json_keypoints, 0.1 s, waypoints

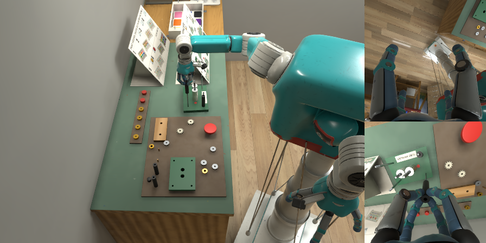R -117 -658 194, -1 0 -100, 87 -50 -1, 12, tips 0 -12 123, 12 0 123, 0 14 123, -13 0 122. L 418 -7 507, 0 0 -100, 0 -100 0, 126, tips 0 73 123, 73 0 123, 0 -73 123, -73 0 123. Base. Camera 782 -120 1165, -53 -35 -77, -48 87 -6
{"right": {"points": [-115.1, -658.3, 314.2, -130.4, -649.7, 194.4, -102.8, -665.7, 194.0], "thumb": [0.0, -11.6, 123.0], "index": [12.3, 0.0, 123.1], "middle": [0.0, 13.8, 122.7], "ring": [-13.3, 0.0, 122.5]}, "left": {"points": [418.2, -6.7, 626.8, 418.1, -79.7, 506.8, 418.1, 66.4, 506.8], "thumb": [0.0, 72.7, 123.1], "index": [72.8, 0.0, 123.1], "middle": [0.0, -72.8, 123.1], "ring": [-72.8, 0.0, 123.1]}, "base": [0.0, 0.0, 0.000]}

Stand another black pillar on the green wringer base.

{"right": {"points": [-114.9, -658.0, 306.5, -125.3, -652.4, 186.7, -107.6, -662.6, 186.4], "thumb": [0.0, -3.3, 118.8], "index": [-0.7, 0.0, 116.3], "middle": [0.0, 1.9, 116.6], "ring": [-1.6, 0.0, 116.4]}, "left": {"points": [418.3, -6.5, 626.8, 418.2, -79.6, 506.8, 418.2, 66.5, 506.8]}, "base": [-0.5, 0.0, 0.000]}
